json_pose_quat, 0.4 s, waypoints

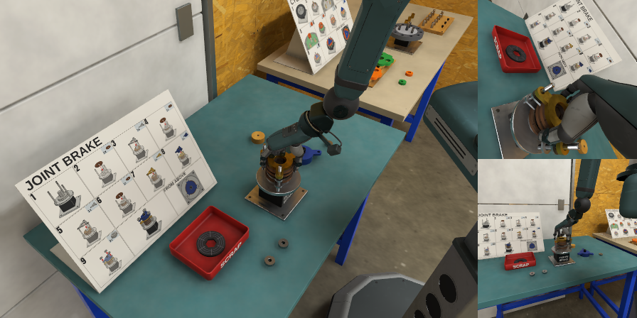R 208 473 124, 10 0 -99, 19 98 2, 44, tips 15 7 124, 15 88 126, 6 45 63. Base. Camera -464 642 790, 73 -7 -69, -10 -100 0
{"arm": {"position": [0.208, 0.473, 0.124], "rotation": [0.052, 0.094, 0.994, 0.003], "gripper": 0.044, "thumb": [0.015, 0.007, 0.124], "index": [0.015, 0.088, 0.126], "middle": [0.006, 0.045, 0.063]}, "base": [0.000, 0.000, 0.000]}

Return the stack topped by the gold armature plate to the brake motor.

{"arm": {"position": [0.207, 0.472, 0.117], "gripper": 0.029, "thumb": [0.018, 0.034, 0.121], "index": [0.017, 0.059, 0.122], "middle": [0.006, 0.044, 0.063]}}
